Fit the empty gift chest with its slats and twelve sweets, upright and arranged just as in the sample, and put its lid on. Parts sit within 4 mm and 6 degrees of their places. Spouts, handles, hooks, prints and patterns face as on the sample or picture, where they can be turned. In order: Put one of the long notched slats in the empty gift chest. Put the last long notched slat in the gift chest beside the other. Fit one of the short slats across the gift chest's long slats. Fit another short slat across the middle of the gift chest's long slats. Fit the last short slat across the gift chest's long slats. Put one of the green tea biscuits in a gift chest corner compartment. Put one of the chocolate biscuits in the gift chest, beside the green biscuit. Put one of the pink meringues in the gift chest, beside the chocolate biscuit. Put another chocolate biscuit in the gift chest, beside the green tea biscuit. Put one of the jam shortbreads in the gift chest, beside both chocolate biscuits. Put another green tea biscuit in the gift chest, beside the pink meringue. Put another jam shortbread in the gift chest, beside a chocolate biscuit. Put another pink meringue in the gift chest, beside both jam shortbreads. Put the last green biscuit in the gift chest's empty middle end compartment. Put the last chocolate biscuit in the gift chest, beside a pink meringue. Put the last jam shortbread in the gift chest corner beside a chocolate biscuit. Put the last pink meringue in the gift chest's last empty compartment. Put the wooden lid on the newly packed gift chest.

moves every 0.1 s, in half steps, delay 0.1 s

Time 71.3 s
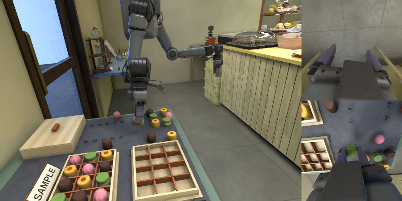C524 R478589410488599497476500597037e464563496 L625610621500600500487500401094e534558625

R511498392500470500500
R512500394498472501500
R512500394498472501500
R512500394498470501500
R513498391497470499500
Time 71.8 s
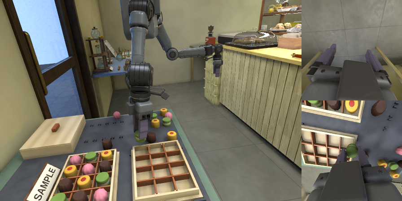C524 R481589381489599495450499587037e474559472 L625610621500600500487500401094e534558625

R512498394499470498500
R512500394500472500500
R511500392498472501500
R511500399498470501500
R510500418498472501500
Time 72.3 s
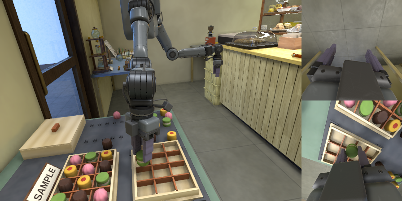C524 R484589351492599492429499570037e482544448 L625610621500600500487500401094e534558625

R507504436497478499500
R505514453
R503516468498496501500
hold
R498502497
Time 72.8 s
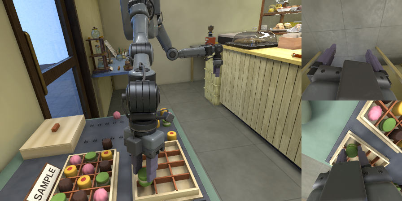C524 R486591338493599491420500560037e485527433 L625610621500600500487500401094e534558625

hold
hold
hold
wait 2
R500498500
hold
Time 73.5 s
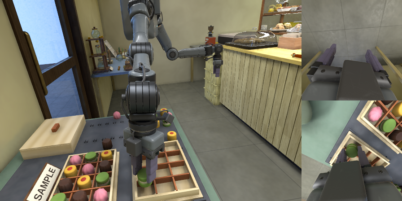C524 R486592338493599490420500560037e485527433 L625610621500600500487500401094e534558625

hold
hold
R499524498
R499544498
R500542500
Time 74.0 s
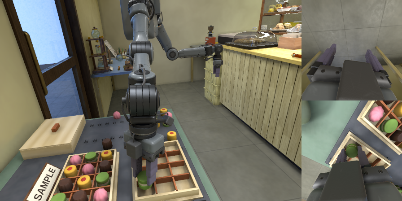C524 R486595337493599491420500560037e485526432 L625610621500600500487500401094e534558625

R502532499
R500520500
R500512500500500500511
hold
hold
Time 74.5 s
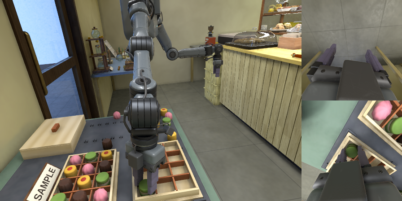C524 R486602337493599491420500560037e486521429 L625610621500600500487500401094e534558625

hold
hold
hold
R500496500
R498476504
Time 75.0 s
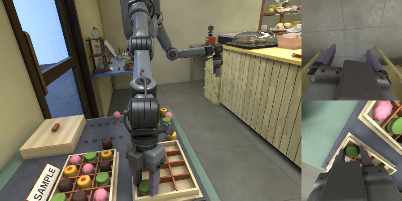C524 R486601337493599491420500560048e486521429 L625610621500600500487500401094e534558625

R493458511
R476468535
R460484558
R447496577
R439500586
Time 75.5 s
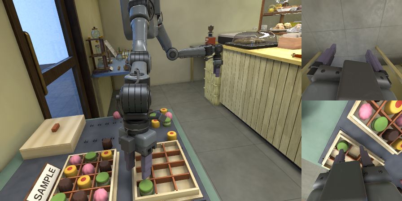C524 R480594346493599490420500560048e482537440 L625610621500600500487500401094e534558625

R435502591
R433502592
R433502592
R434502594
R434504594
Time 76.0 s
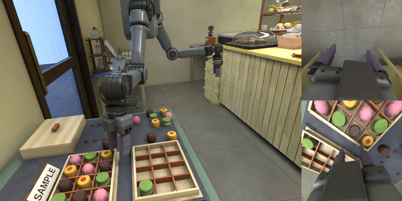C524 R462594371493599490420500560048e475555463 L625610621500600500487500401094e534558625

R434504594
R439502586e506524563
R450502570
R465502548
R485500522
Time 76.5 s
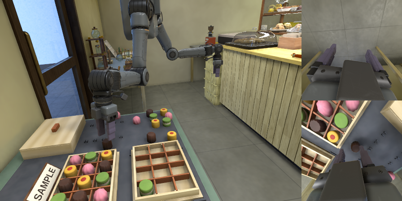C524 R446595393493599490420500560048e475562481 L625610621500600500487500401094e534558625

R496500505
hold
hold
R502514499
R503530501500502500497
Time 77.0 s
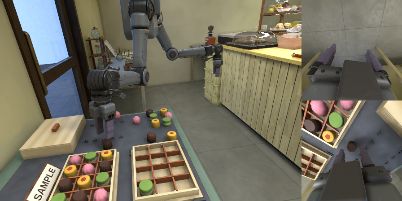C524 R445595394493599490420500560048e476563483 L625610621500600500487500401094e534558625

R501536502500502500496
R500532500
R500524500
R500516500
R498506501500500500497
